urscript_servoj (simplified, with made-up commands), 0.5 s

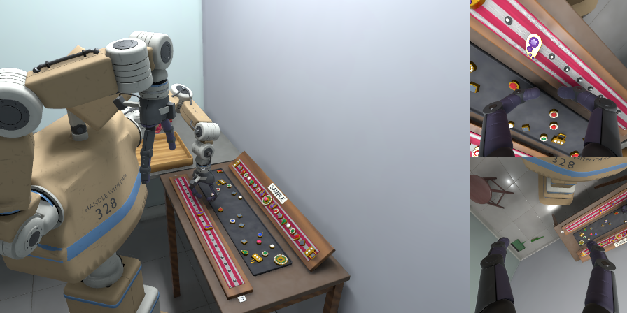R joints 170 1 -146 76 50 99 173, 279 -98 540, 0 0 -100, 0 100 0, 126, tips 0 -74 146, 0 74 147. L joints 88 86 -114 128 -69 -16 115, 205 446 41, 0 0 -100, -97 23 0, 25, tips 0 22 130, 0 -20 130. Torso joints 522. Base. Camera 589 -758 947, -18 85 -49, 97 22 2
right: servoj([2.9656, 0.0210, -2.5516, 1.3185, 0.8803, 1.7319, 3.0232])
right: rq_move(0)
right: set_thumb([0.000, -0.074, 0.146])
right: set_index([0.000, 0.074, 0.147])
left: servoj([1.5390, 1.5093, -1.9816, 2.2412, -1.2030, -0.2850, 2.0151])
left: rq_move(204)
left: set_thumb([0.000, 0.022, 0.130])
left: set_index([0.000, -0.020, 0.130])
set_torso([0.522])
set_base([0.000, 0.000, 0.0000])

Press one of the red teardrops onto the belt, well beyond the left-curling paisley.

right: servoj([2.9643, 0.0212, -2.5563, 1.3178, 0.8831, 1.7317, 3.0212])
left: servoj([1.5069, 1.6855, -1.8955, 1.6571, -1.1666, -0.0272, 2.2352])
left: rq_move(202)
left: set_thumb([0.000, 0.021, 0.129])
left: set_index([0.000, -0.022, 0.130])
set_base([0.000, 0.000, -0.0001])
